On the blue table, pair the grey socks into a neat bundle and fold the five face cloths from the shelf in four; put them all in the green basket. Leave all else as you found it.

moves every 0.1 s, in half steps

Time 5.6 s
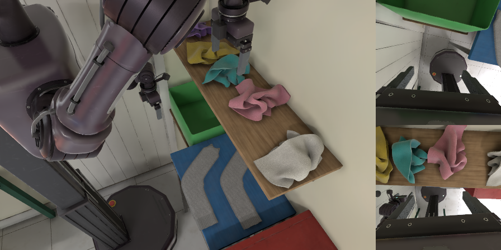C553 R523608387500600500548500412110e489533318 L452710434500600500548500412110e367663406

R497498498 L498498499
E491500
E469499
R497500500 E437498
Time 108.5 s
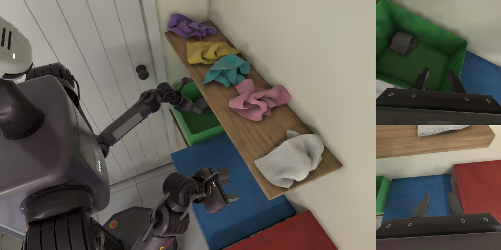C553 R526676322566571526536500407040e439686251 L502720441557579523559479422043e403689370

L498498499
B499500500
B490500500
B475500500
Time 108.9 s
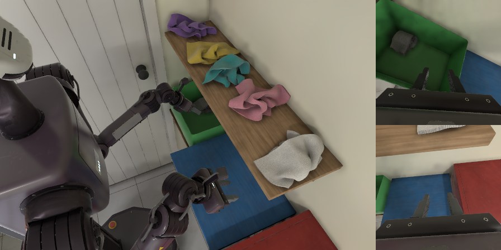C553 R524677321566571526537500407040e437686251 L500721441557579522559479422043e402689369

B462500500
B459500500
B466500501
B481500501
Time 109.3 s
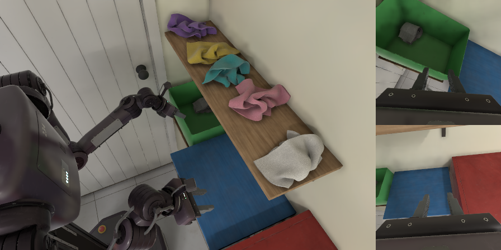C553 R505675314567570526537500407040e422686244 L482719433558578523559479422043e386689363

hold
hold
hold
hold
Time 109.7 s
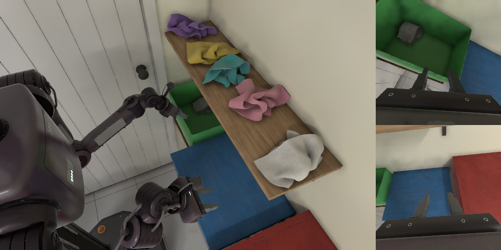C553 R510677316565571526537500407040e422686245 L486721435557579522560479422043e386689363

hold
hold
hold
hold
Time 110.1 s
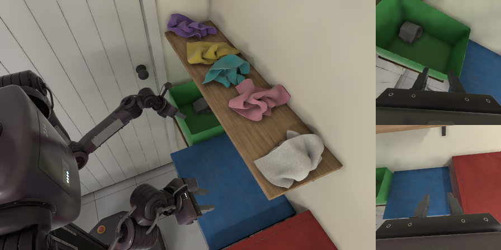C553 R508676315566570526537500407040e421686244 L484720434557579523559479422043e386689363

hold
L504486491503502497500
L504468480509506493500
L508450469516508487500
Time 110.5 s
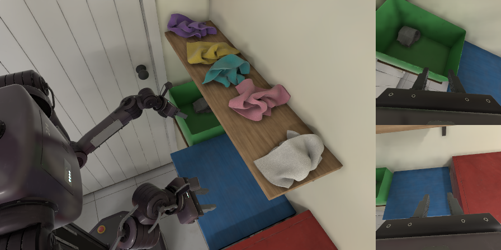C553 R508676315566571526537500407040e421686245 L485716432561576525557481420043e384689362

L515438463519510484500
L517432462519512484500
L517428464519512484500
L516426465519510484500
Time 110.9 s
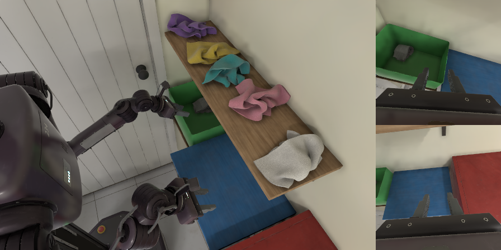C553 R508676315566571526537500407040e421686245 L489701424571564530548487413043e375689363

L515422467520510482500
L514420469518510481500
L514416471518508481500
L513412473516506481500
